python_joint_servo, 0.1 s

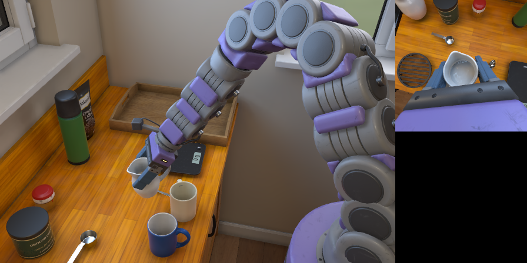R joints 20 13 13 29 67 5 45, 578 -130 197, 54 25 -81, 50 -87 6, 65. Torso joints 269. Base. Camera 207 516 884, 25 -76 -60, -94 -33 3
arm.servo_j([0.355, 0.226, 0.218, 0.505, 1.172, 0.083, 0.781])
arm.gripper.move(0.065)
torso.move(0.269)
base.move(0.000, 0.000, 0.000)

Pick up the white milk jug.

arm.servo_j([0.324, 0.188, 0.244, 0.552, 1.200, -0.002, 0.817])
arm.gripper.move(0.056)
